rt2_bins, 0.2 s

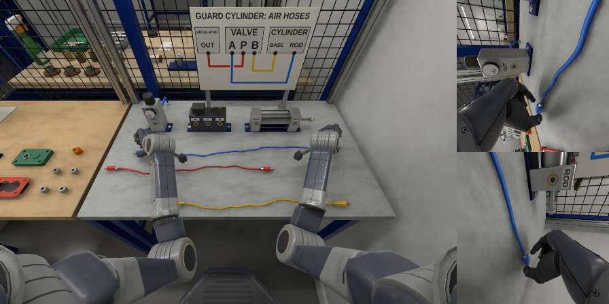R 591 -420 25, 3 -73 -68, 100 4 0, 17, tips 15 24 125, 15 69 126, 6 44 74, -10 40 66, -21 39 60. L 568 340 24, -2 73 -68, -100 -3 0, 17, tips 15 -24 125, 15 -69 125, 6 -44 74, -10 -40 66, -22 -39 60. Base. Head 0 52. Camera 109 0 595, 62 0 -79, 0 -100 0

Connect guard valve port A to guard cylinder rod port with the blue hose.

0 128 127 123 128 128 128 210 128 128 128 128 128 128 128 128 128 128 128 128 128 128 128 128 128 122 128 128 128 210 128 128 128 128 128 128 128 128 128 128 128 128 128 128 128 128 128 128 128 128
